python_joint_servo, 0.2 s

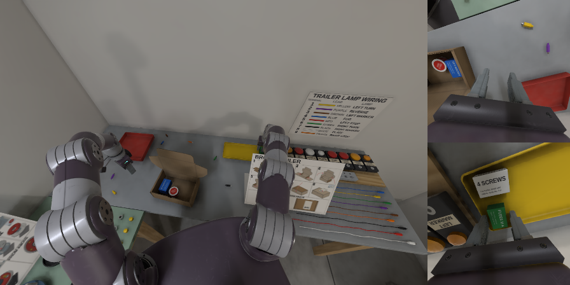R joints 36 84 5 39 1 42 -5, 543 -536 32, 15 -9 -98, 53 85 0, 47. L joints 11 41 31 60 0 47 -61, 545 277 162, 1 0 -100, 77 64 0, 42. Torso joints 843. Base. Camera 18 -24 856, 62 -19 -76, -29 -96 0
right.servo_j([0.631, 1.469, 0.080, 0.680, 0.025, 0.730, -0.093])
right.gripper.move(0.047)
left.servo_j([0.184, 0.716, 0.539, 1.055, 0.006, 0.825, -1.071])
left.gripper.move(0.042)
torso.move(0.843)
base.move(0.000, 0.000, 0.000)

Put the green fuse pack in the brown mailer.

right.servo_j([0.626, 1.467, 0.080, 0.681, 0.026, 0.729, -0.090])
